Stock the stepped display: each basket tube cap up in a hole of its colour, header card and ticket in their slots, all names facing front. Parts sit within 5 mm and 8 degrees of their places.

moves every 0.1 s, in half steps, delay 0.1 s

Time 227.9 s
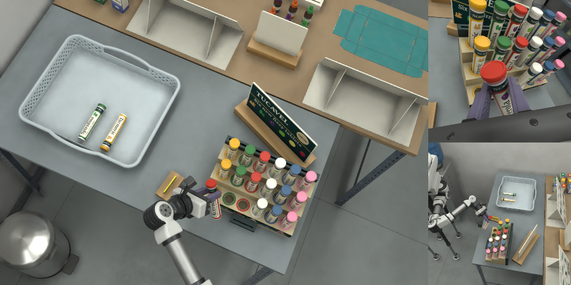C568 R529856351569556546572456446028e524835243

R570520476532518516500
R570520481534514517500
R567520482535512515500
R558518486530512512500
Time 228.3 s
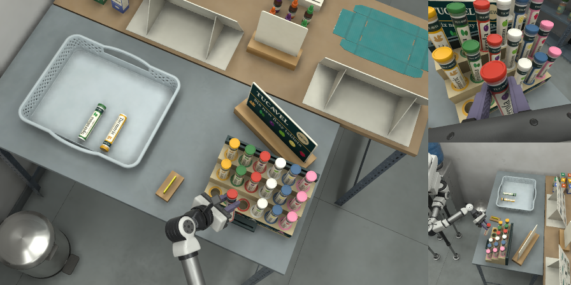C568 R543861346568553551568480430028e520850231

R546514489523508511500
R527508495513504506500
hold
hold
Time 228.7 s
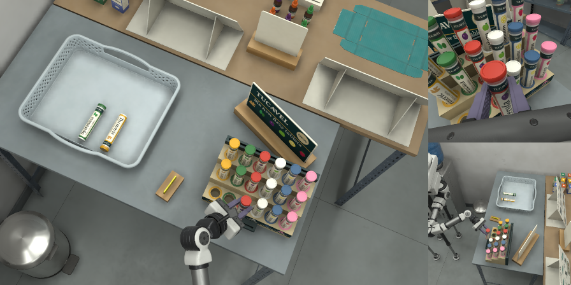C568 R551863344568550554565494425028e516861225

R498498499500500500500
R501500503
R509510522500502500500
R516522544498504499500e517500542
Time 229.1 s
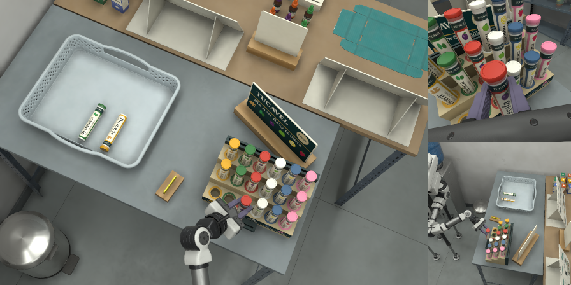C568 R552863344568550554565494424028e516861226

R519528547e516500548
R516526539
R512516526
R508508520
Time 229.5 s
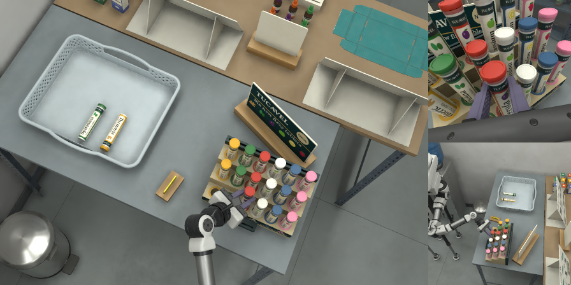C568 R555869353569550553564493423028e519861234

R505504516
R506504514
hold
R500502500
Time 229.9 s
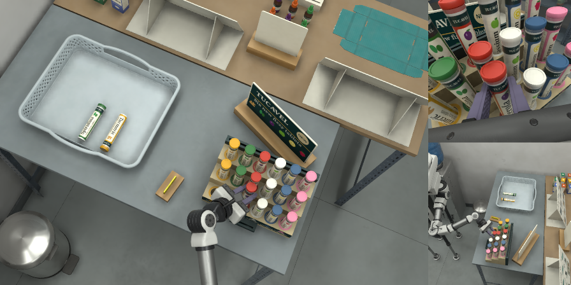C568 R557870356569550552564493423028e520862237

R497504492508500497500
R495508484514500494500
R492514480518500491500
R493520483517498493500
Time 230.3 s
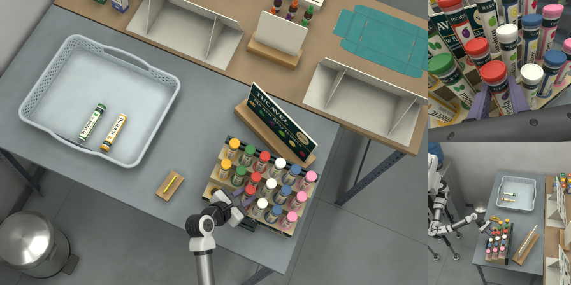C568 R556871354570545555564496423028e518865235

R494526490511492496500
R496528498505486498500e482514469
R497522501500482500500e488498470
R500516500500482500500e491492473
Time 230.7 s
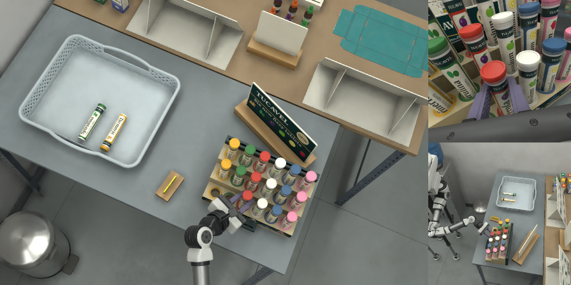C568 R555876353568539563568499427028e513873228

R500508500500488500500
hold
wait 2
R500500500500500500510
R500500500500500500507
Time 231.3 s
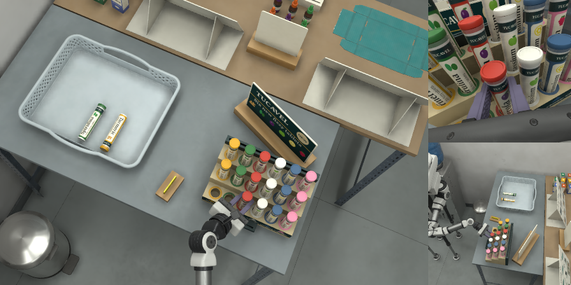C568 R555878353563539567573499432028e512872224

hold
hold
hold
hold
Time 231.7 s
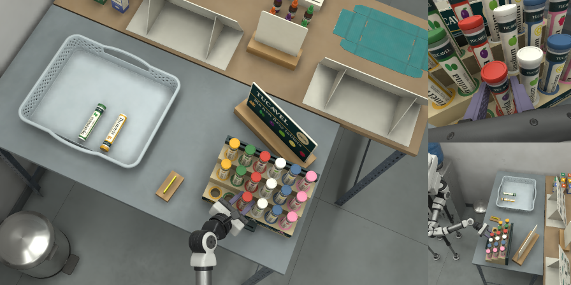C568 R555878353563539567573499432035e512872224

R498500499500494500500
R497500501500480500500
R497500501499470502500
R500498500499468502500
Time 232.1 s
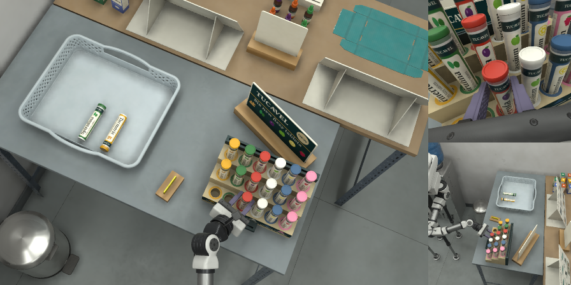C568 R555878353557539572579499439035e511870222

R498498499500474500500
hold
hold
hold
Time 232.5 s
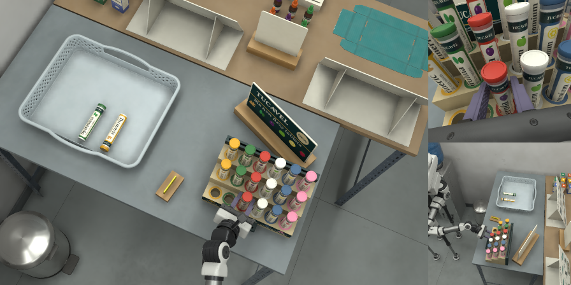C568 R554878353546539580587499451035e511862217

R502500501500500500465
hold
R500500500
hold
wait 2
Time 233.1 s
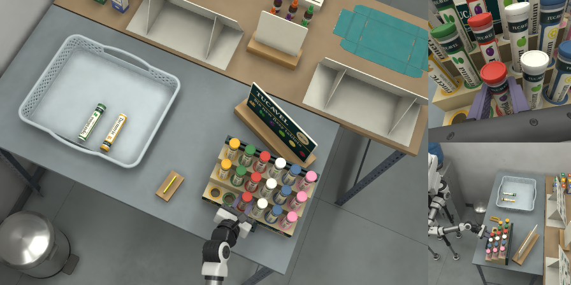C568 R554878353546539580587499451028e511862217

R500500500500506500500
R502500501500520500500
R502500501500524500500
R500500500
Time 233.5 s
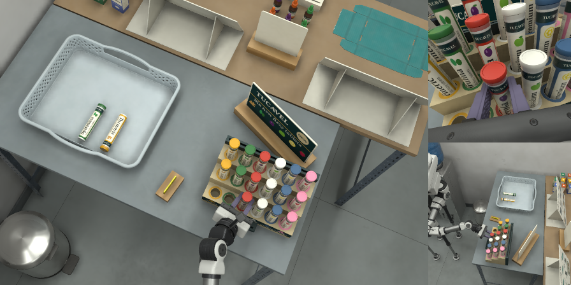C568 R555878353552539576583499444028e511866219

Re501500503
hold
hold
hold
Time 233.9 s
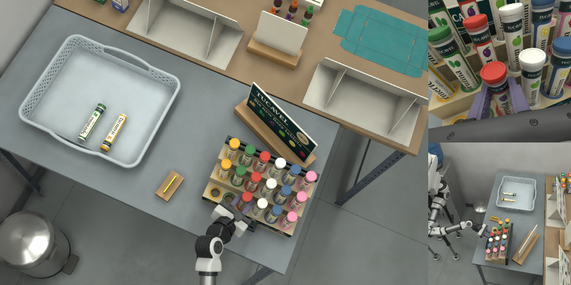C568 R555878353555539574580499441028e511868221

R500500500500500500510
R500500500500500500507
hold
hold
Re498510504
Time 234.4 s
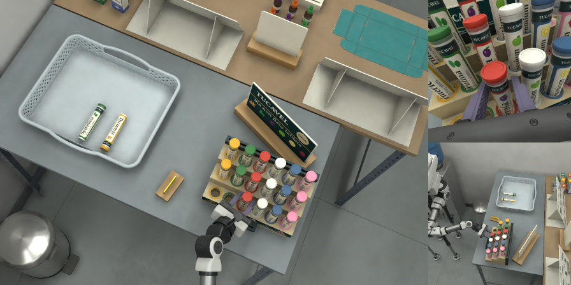C568 R555878353555539574580499441035e511868221

Re493526505
Re488540510
R500498500e487544509
R495496493e487530503
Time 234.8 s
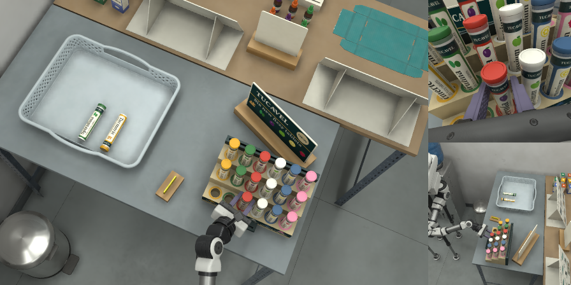C568 R555878353555539574580499441035e510873222

R486490482e488512488
R476482468e485498471
R467476457e483490463
R450476471491504505500e503470484
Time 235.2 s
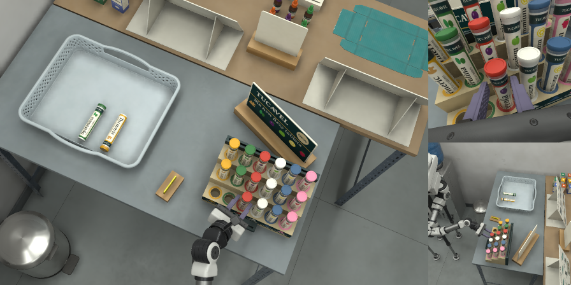C568 R551875348555539574580499441035e507876220

R430478497477506511500e539432521
R415482527469506518500e567404564
R409486540467506522500e571404591
R405492549469504523500e563420613
